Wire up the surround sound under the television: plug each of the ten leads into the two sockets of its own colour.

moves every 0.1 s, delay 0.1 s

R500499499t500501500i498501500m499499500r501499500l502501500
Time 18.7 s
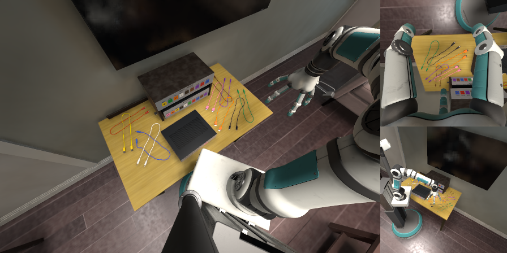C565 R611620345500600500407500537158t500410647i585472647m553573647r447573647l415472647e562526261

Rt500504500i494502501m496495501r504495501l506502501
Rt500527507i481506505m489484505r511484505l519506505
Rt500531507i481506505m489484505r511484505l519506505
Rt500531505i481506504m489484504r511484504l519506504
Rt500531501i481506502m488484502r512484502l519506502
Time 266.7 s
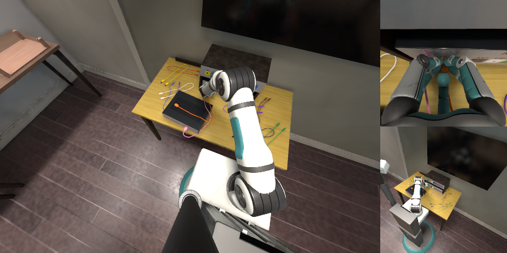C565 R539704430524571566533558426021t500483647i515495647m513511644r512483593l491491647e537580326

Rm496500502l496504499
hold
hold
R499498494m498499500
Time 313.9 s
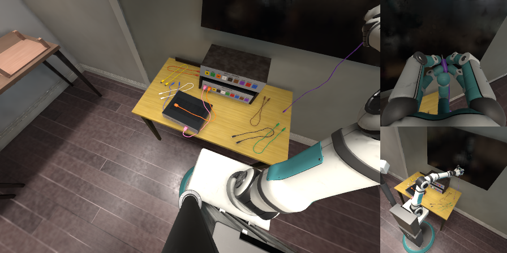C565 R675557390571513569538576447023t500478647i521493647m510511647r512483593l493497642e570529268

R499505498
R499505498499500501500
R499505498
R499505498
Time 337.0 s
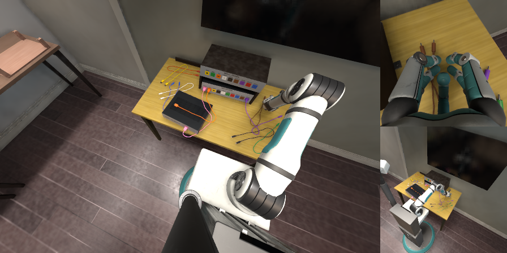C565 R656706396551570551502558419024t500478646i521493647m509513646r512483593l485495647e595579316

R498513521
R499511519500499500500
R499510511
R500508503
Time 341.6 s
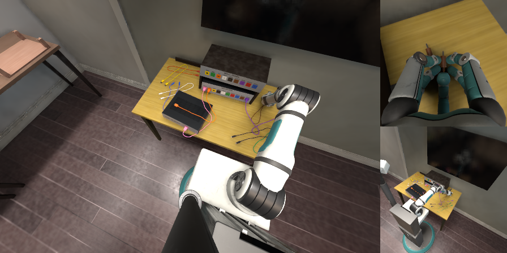C565 R662715412550569552503559419027t500478647i521493647m515515646r512483593l486494646e597595321

Rm497493500
Rm492496500
Rm493497500l496502501
Rl494503502
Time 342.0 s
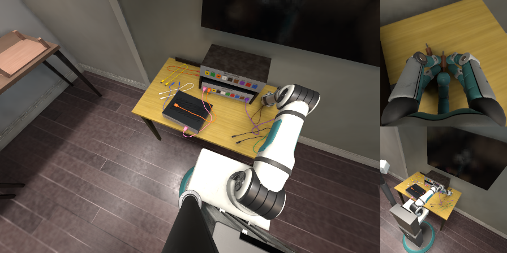C565 R662715412550569552503559419024t500478647i521493647m512511648r512483593l487494646e597595321

Rm497499500l495502502
Rm497498500l497502501
Rm496498499l495502502
Rm496497499l494503502
Rm496498499l493503503
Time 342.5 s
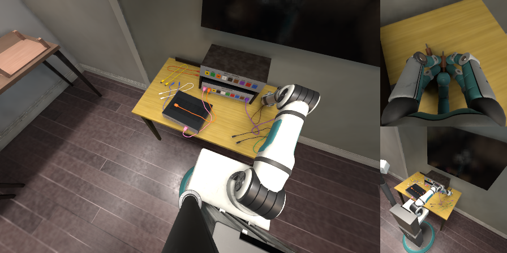C565 R662715412550569552503559419021t500478647i521493647m509509647r512483593l486494646e597595321

Rl491504503
Rl490504504
Rm499499500l489504504
Rl489504504
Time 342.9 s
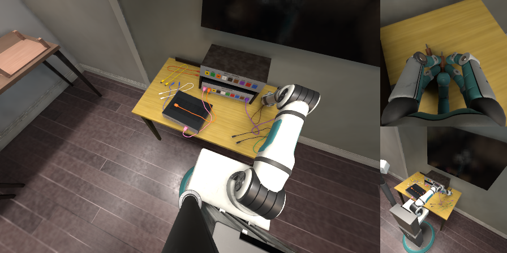C565 R662714412550569552503559419019t500478647i521493647m506507647r512483593l485495646e597595321

Rl488503504
hold
hold
Rm491488491l496501502
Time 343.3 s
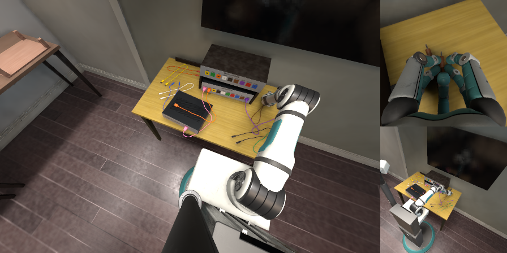C565 R662714412550569552503559419019t500478647i521493647m506507647r512483593l485495647e597595321

Rm492490492l515505492
Rm491490491l515505491
Rm494494493l514506491
Rm491494492
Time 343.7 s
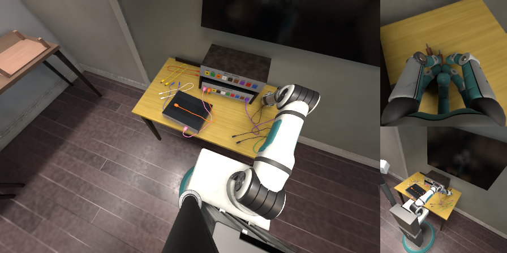C565 R662715412550569552503559419015t500478646i521493647m503500643r512483593l490495645e597595321

Rl510506493
hold
hold
hold
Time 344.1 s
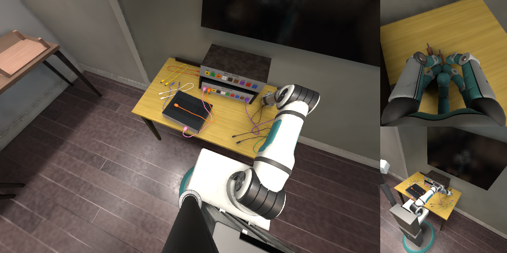C565 R662715412550569552503559419015t500478646i521493647m503501643r512483593l490495645e597595320

Rm504507501l492498500
hold
Rl492498500
Rm506509503l494499501
Rm504507503l498501502
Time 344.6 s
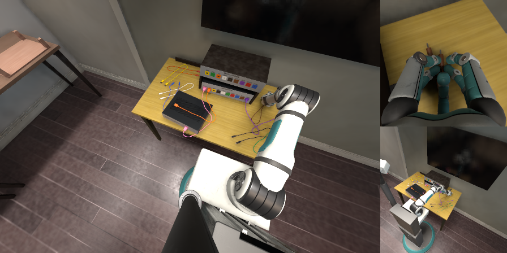C565 R662715412550569552503559419019t500478646i521493647m507507644r512483593l484493644e597595321

Rl500502502
Rm500502502l501502502
Rm500503502l500501502
Rm499504502
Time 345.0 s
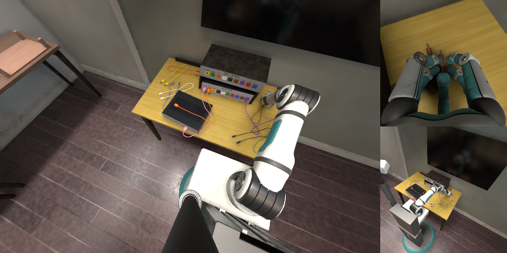C565 R662715412550569552503559419023t500478646i521493647m510511646r512483593l485494645e597595321

Rm499505502
Rm499506503
Rm499507503
R501501499500499500500m499508502
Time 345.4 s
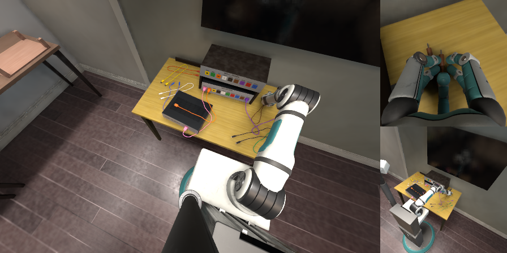C565 R662714412550569552503559419023t500478646i521493647m509512647r512483593l485494646e597595321

R502502502499495500500m499509502l500501500
R503502505499492500500m500509502
R503502504500494500500m501509502
Rm502508502
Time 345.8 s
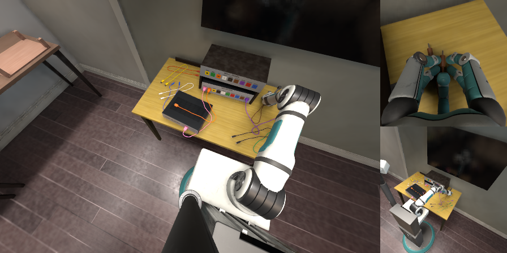C565 R663714414547569555510558419023t500478646i521493647m508514646r512483593l485495646e598596320

Rm503507503
Rm504506504
Rm504504504
Rm503502503
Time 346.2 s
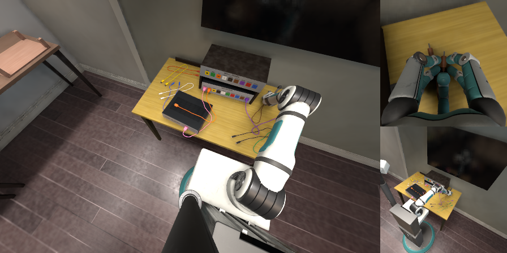C565 R663714414546569556510558419024t500478646i521493647m510514646r512483593l485495646e598596320

Rm502502503
Rm500502502
Rm496500501
Rm493500500
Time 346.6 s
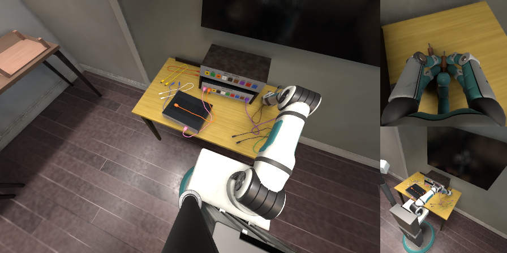C565 R663714414546569556510558419024t500478646i521493647m512512648r512483593l486495646e598596320

Rm491499498
R499502499m489500497
Rm491503496
Rm496506498
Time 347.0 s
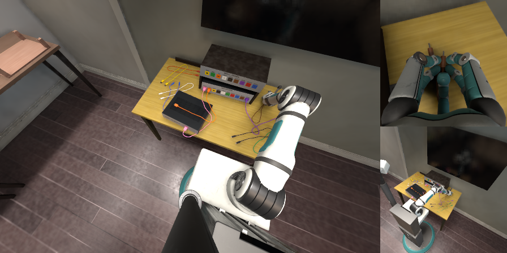C565 R663714414546569556510558419019t500478646i521493647m504509646r512483593l486495646e598596320

Rm502509500
Rm508508503
Rm514509507
Rm516505506
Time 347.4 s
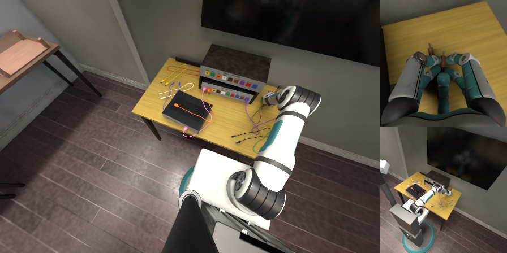C565 R663715414546569556510558419021t500478646i521493647m505512643r512483593l486495645e598596320

Rm512500504
Rm505497502
Rm494495500
Rm490497500l512505494
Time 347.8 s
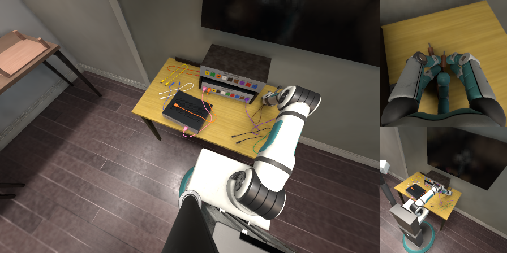C565 R663715414546569556510558419028t500478646i521493647m518512649r512483593l487494645e598596320

Rm484490491l515506490
Rm484490491l515506490
Rm483492490l514506489
Rm482493489l513507488
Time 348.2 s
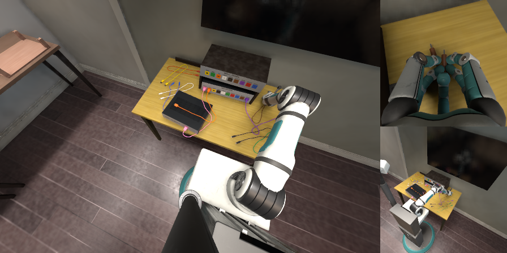C565 R663715414546569556510558419019t500478647i521493647m508506645r512483593l495497641e598596320

Rm481494489
Rm482493489
Rm484493489l515506487
hold
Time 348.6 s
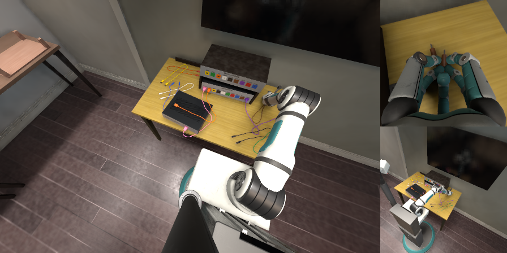C565 R663715414546569556510558419019t500478646i521493647m505507645r512483593l494498641e598596320

hold
hold
hold
hold
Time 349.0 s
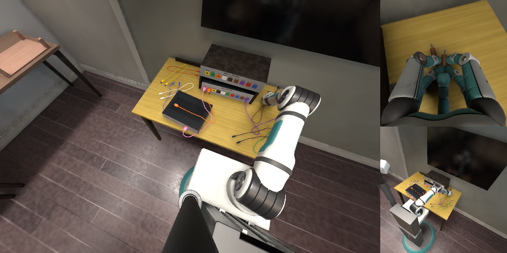C565 R663715414546569556510558419019t500478646i521493647m505507644r512483593l494498641e598596320

R499500499
hold
hold
Rm495499496l503501498
Rm505507500l492498500
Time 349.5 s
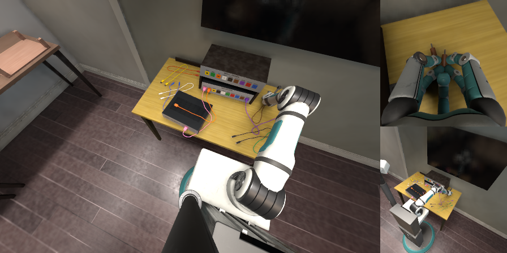C565 R662715414546569556510558419019t500478646i521493647m505507644r512483593l494497641e598596320

hold
Rm505506500l492498500
Rm505507500l490497503
Rm504507500l494498503
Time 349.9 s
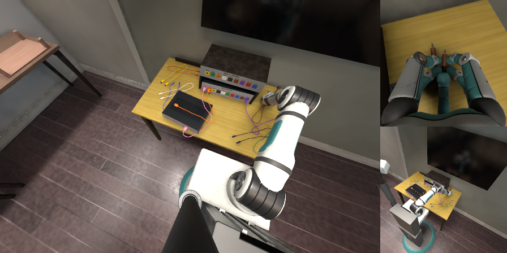C565 R662715414546569556510558419023t500478646i521493647m509511643r512483593l488495640e598597320

Rm505509502
Rm503507503
Rm500504504
Rm495498501
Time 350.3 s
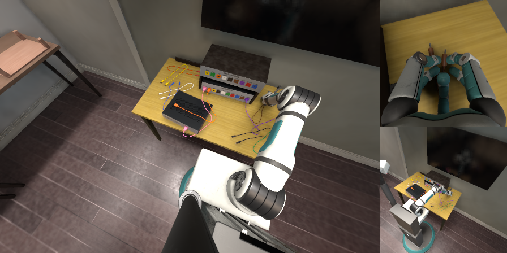C565 R662715414546569556510558419027t500478646i521493647m513516643r512483593l485494642e598596320

Rm493495500
Rm492496500l499500501
Rm492496500
Rm495499501
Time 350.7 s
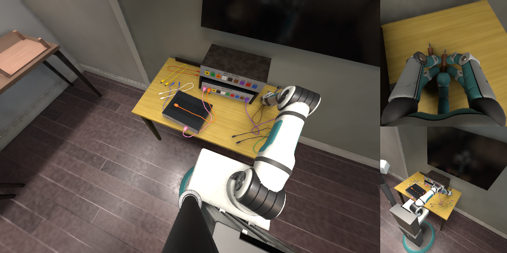C565 R662715414546569556510558419022t500478647i521493647m508511643r512483593l484493643e598596320

Rm499503501
R500499498m505508501
R499492497m505506500
R496484494m506505500
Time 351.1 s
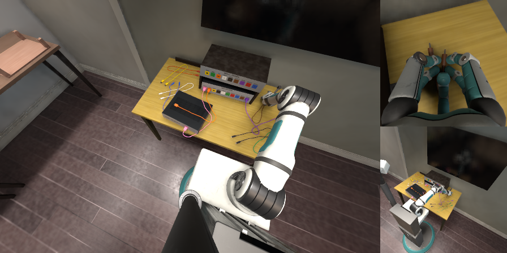C565 R662715414546569556510558419022t500478647i521493647m507512644r512483593l484493643e598595320

R490481487m505503501l500501501
R485484480m501500502l500501502
R483488477m498498502l501501502
R484492479l501501502
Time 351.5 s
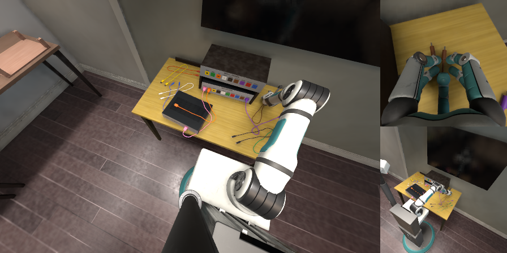C565 R657708408546569556510558419026t500478647i521493647m512516645r512483593l483494645e596584317

R490496487m498498501
hold
R500500498
hold
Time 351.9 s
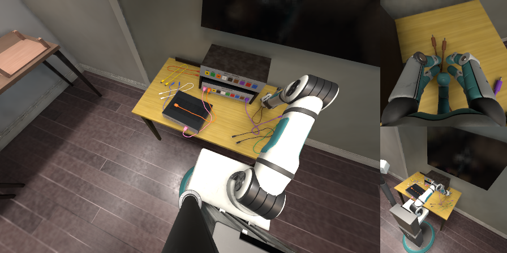C565 R654707404546569556510558419024t500478647i521493647m510513647r512483593l484495646e595581317

hold
hold
hold
R511504512500502500500
R521510524500505500500
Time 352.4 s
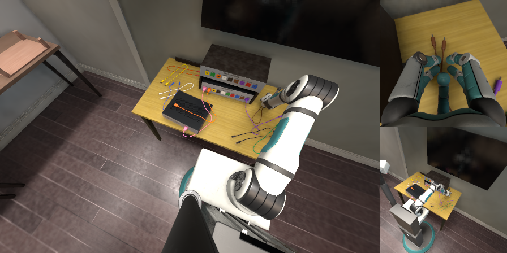C565 R654707404546569555510558419024t500478647i521493647m510513647r512483593l484495646e595583317

R521511525500505501500
R517508520500504501500
R515506517500504500500
R509507511
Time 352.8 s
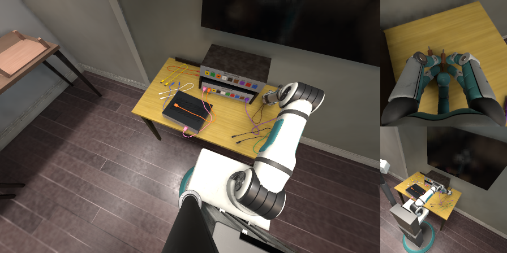C565 R663712414549570552503558418024t500478647i521493647m510513647r512483593l484495646e597596320

R502507503
R500506499
R500503499l500500501
hold
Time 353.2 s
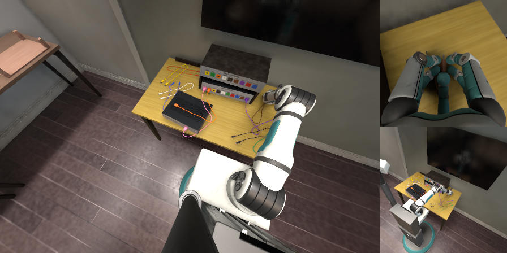C565 R665714417550570551503558418023t500478647i521493647m510512646r512483593l485495646e597599321

Rl498500502
Rm499502501l496500503
Rm499503502l495500503
Rm499504502l493500503
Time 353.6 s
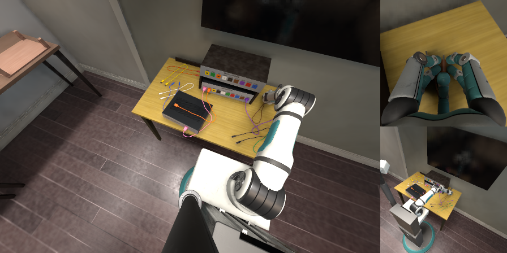C565 R665714417550570551503558418023t500478647i521493647m510512646r512483593l486495647e597599321

Rm499504502l491500503
Rm499505501l490500502
Rl490501501
R499503498m500505501l491501500
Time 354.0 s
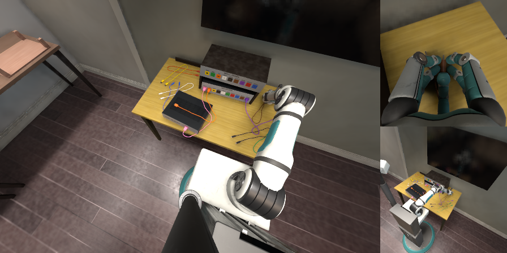C565 R665714417550570551503558419023t500478647i521493647m509513647r512483593l484494647e597599321

hold
hold
hold
hold
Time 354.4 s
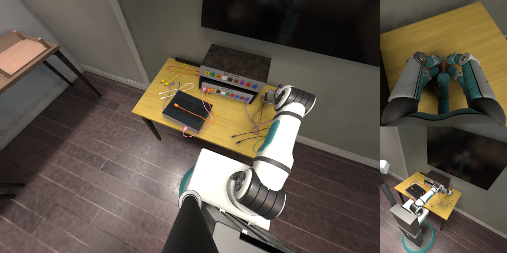C565 R665714417550570551503558419023t500478647i521493647m509513646r512483593l481494646e597599321

Rm495492498l508502500
Rm491486491l510503498
Rm491487491
Rm494492493
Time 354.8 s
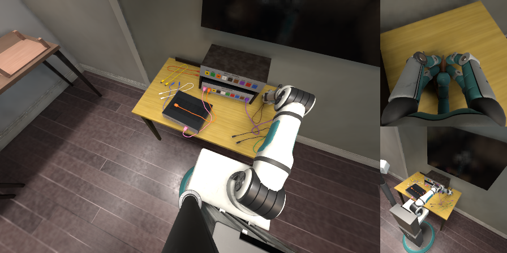C565 R665715417550570551503558418019t500478647i521493647m506507644r512483593l486493646e597600321

Rm495496496l503504498
Rm495498497l504505498
hold
hold
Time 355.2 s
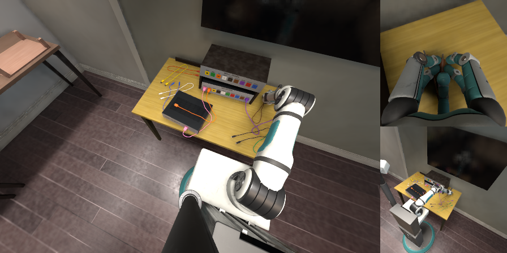C565 R665715417550570551503558418018t500478646i521493647m506505643r512483593l486493646e597599321

Rm495498498
hold
hold
Rm490488489l514507492
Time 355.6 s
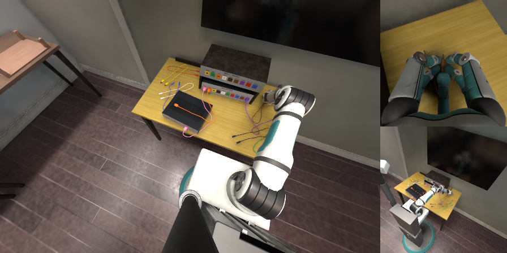C565 R665715417550570551503558418019t500478646i521493647m506507644r512483593l487493646e597599321

Rl515508490
hold
Rm490491491l513508491
Rm489492491
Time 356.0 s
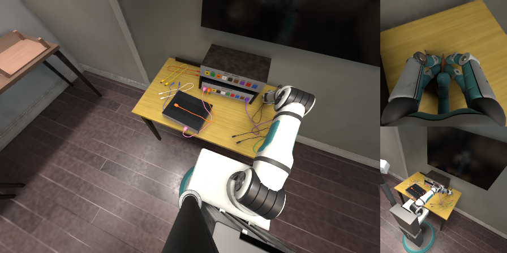C565 R665715416550570551502558418018t500478646i521493647m507504642r512483593l488493645e597600321

hold
hold
hold
hold
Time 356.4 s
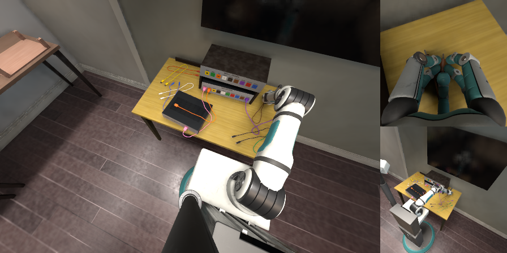C565 R665715416550570551502558418018t500478646i521493647m506504642r512483593l488493645e597600321

hold
hold
R504499494
R507499491
